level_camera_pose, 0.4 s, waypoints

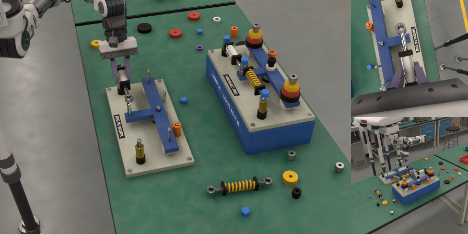R -170 913 1180, 10 93 -36, -96 0 -27, 27. Base. Camera 1837, 0 67 74, 100 1 0
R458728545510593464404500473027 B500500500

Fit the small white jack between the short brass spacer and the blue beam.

R457730545509593464403500475000
